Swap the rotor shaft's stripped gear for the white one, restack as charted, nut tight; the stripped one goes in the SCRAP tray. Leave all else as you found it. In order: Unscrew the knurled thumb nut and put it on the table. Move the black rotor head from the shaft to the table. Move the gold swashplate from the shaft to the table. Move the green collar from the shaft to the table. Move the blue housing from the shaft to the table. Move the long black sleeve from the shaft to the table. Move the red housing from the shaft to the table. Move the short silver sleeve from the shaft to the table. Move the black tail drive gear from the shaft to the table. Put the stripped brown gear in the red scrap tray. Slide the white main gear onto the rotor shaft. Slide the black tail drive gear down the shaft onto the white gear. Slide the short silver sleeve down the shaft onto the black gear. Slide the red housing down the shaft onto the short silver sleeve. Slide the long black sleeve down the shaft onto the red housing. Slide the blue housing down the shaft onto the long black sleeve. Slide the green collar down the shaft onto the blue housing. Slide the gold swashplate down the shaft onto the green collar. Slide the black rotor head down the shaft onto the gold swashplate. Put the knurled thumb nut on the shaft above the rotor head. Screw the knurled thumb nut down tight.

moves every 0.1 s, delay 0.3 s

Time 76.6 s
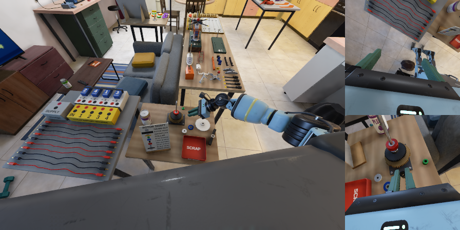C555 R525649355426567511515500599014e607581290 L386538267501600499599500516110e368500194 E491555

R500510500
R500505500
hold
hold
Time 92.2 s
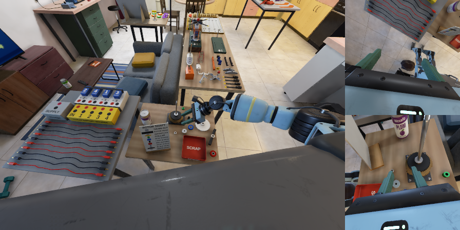C555 R515641344426567504505500600048e609576292 L386538267501600499599500516110e368500194 E491555

R473508505500500500500e477504510
R479507503e482503507
R485505502e487503504
Re493502502
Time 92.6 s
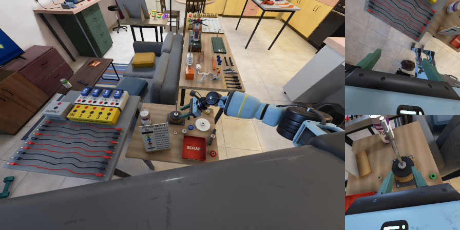C555 R510643354426567509513500599048e601578296 L386538267501600499599500516110e369500194 E491555

R498501500
hold
hold
hold
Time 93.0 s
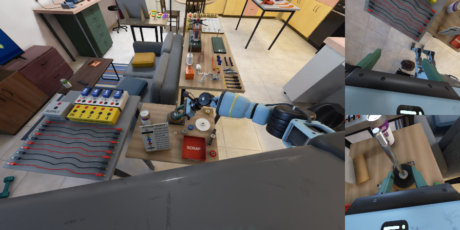C555 R503645355426567509512500599048e595579298 L386538267500600499599500516110e368500194 E491555

R500500500500500500462
hold
hold
hold
hold
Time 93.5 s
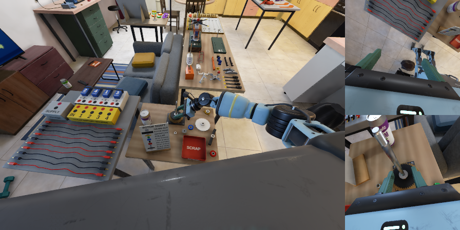C555 R503646355426567509512500599047e594580298 L386538267501600499599500516110e368500194 E491555

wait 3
R500493500
R500485500
R500475500
R500469500
